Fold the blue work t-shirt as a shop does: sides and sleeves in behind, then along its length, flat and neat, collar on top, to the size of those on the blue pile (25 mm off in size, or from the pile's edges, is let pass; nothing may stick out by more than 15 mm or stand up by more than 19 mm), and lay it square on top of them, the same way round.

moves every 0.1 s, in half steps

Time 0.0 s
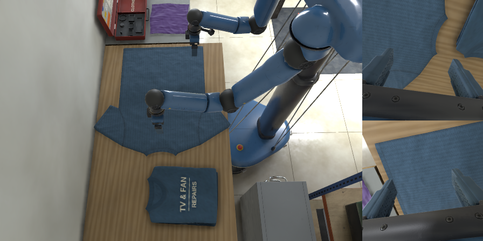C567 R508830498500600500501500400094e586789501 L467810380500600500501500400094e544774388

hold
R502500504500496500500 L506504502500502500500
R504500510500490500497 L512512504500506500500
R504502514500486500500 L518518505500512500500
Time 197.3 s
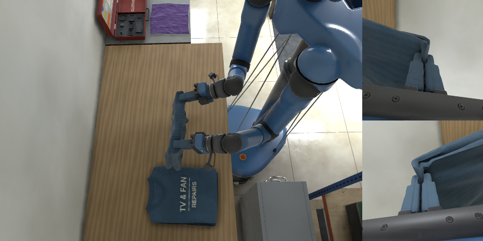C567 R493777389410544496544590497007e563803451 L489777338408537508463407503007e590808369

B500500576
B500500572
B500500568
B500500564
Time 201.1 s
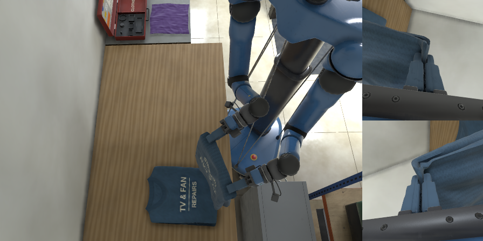C567 R519777345419543459541590514007e559803430 L536777297412537469465407488007e619808367

R478498495501506502500 L471498492500502500500
R475498495500506500500 L467498492498504501500
R472498494501506502500 L462498492499504503500
R470496493501506502500 L460498491499504503500
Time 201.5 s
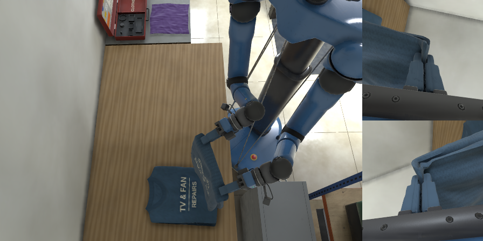C567 R514777344417543463541590513007e558803427 L529777295411536471466407490007e616807363

R466496494501506502500 L457496490499504503500
R463498494501508502500 L454496489499504503500
R461498493499508503500 L450496489499504503500
R461496493499508503500 L447496488499504503500
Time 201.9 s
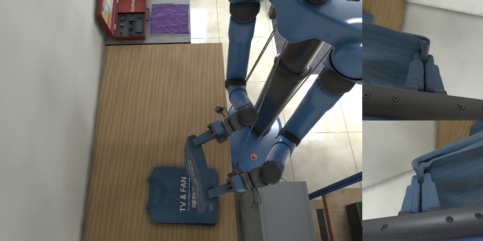C567 R505776342415541468540591510007e556801424 L517776292410534474467406492007e610805358

R458496492501508502500 L445498489499506503500
R456498493501508502500 L444498490499506503500
R454498494500508504500 L442496491499504503500
R452496493500510504500 L442496491499504503500
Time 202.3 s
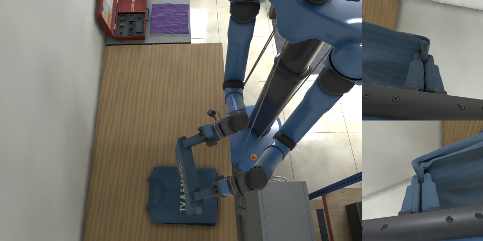C567 R495776340412540474539592508007e552800421 L504776290408532478468405494007e603802353

R452496493501510502500 L440496492497504504500
R452498493501508502500 L437498491497504504500
R450498494500508504500 L438498493499506503500
R450498494500508504500 L438498493500504504500
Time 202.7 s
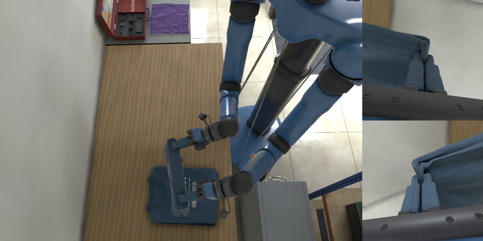C567 R483776339409538481538592505007e548797416 L490776288406530481470405496007e596797349

R451500495500508504500 L438498493500504504500
R449498496500506504500 L438498493499504503500
R449498496502506504500 L439498494499504503500
R451498495500508504500 L440498496500504504500
